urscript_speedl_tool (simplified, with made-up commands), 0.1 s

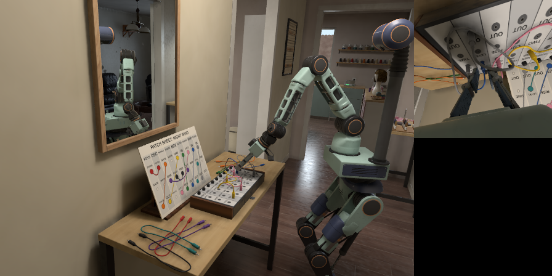R 193 556 1430, -53 79 31, -46 3 -89, 24. Base. Camera 1450, 1 28 96, 100 -3 0

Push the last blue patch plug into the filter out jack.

speedl(in_tool([-0.115, -0.014, -0.138, -0.05, 0.11, -0.08]), a=5)
rq_move(211)
set_base([0.000, 0.000, 0.00])
